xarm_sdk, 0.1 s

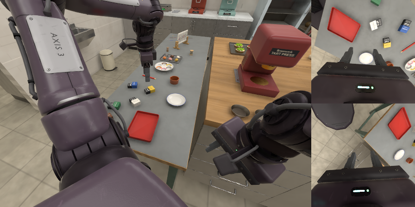R 313 112 228, 3 27 -96, 5 96 27, 45. L 365 557 228, 0 -1 -100, 39 92 -1, 61. Camera 99 73 557, 40 61 -68, 84 -55 0
right.set_servo_cartesian([312.8, 112.4, 228.5, 164.2, 0.9, 176.9])
right.set_gripper_position(346)
left.set_servo_cartesian([365.0, 557.2, 228.5, -179.7, 0.1, 156.9])
left.set_gripper_position(475)

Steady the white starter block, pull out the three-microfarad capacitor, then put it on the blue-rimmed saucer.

right.set_servo_cartesian([318.2, 158.6, 203.8, 152.2, 1.8, 174.6])
right.set_gripper_position(345)
left.set_servo_cartesian([350.1, 595.5, 192.2, -180.1, 0.1, 140.4])
left.set_gripper_position(434)
